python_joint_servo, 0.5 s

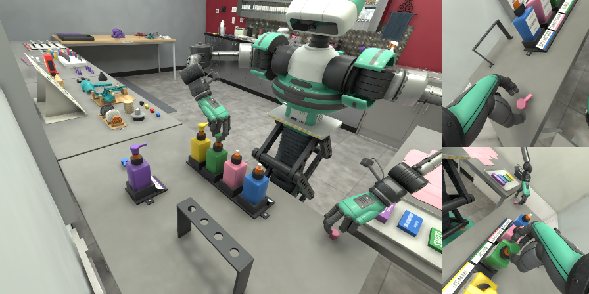R joints 88 50 -85 103 116 -67 -52, 431 -83 188, -4 2 -100, -15 99 3, 14, tips 12 32 122, 25 62 126, 0 61 124, -10 43 56, -22 42 51. L joints 95 110 -122 127 83 -27 -19, 331 351 46, 3 -3 -100, -86 51 -4, 49, tips 14 -15 125, 23 -79 125, 7 -79 126, -10 -40 66, -21 -39 59. Torso joints 271. Base. Camera 901 392 561, -61 -59 -53, -73 68 8
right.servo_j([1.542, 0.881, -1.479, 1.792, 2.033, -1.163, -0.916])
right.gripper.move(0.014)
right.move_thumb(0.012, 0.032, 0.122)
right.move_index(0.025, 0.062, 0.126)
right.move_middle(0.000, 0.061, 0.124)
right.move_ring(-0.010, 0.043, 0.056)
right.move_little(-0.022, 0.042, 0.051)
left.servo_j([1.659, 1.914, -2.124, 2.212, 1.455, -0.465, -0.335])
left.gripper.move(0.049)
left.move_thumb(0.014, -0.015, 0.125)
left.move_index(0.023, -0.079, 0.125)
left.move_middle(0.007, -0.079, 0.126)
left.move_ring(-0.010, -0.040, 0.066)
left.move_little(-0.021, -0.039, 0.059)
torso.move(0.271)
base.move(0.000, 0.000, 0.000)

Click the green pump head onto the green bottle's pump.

right.servo_j([1.545, 0.871, -1.473, 1.789, 2.035, -1.172, -0.902])
right.gripper.move(0.002)
right.move_thumb(0.017, 0.053, 0.115)
right.move_index(0.021, 0.046, 0.120)
right.move_middle(0.005, 0.049, 0.119)
right.move_little(-0.021, 0.041, 0.051)
left.servo_j([1.659, 1.918, -2.122, 2.214, 1.455, -0.466, -0.337])
left.move_thumb(0.015, -0.015, 0.125)
